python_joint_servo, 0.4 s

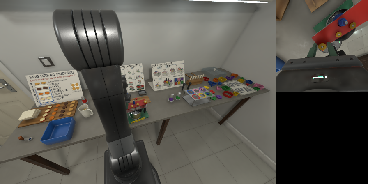R joints -4 16 113 0 51 28, 380 -43 152, -1 0 -100, -41 -91 0, 37. Torso joints 474. Base. Camera -88 -23 685, 74 -20 -65, -27 -96 0
arm.servo_j([-0.070, 0.279, 1.977, -0.001, 0.892, 0.497])
arm.gripper.move(0.037)
torso.move(0.474)
base.move(0.000, 0.000, 0.000)

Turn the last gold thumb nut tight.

arm.servo_j([-0.071, 0.278, 1.976, 0.004, 0.893, -0.393])
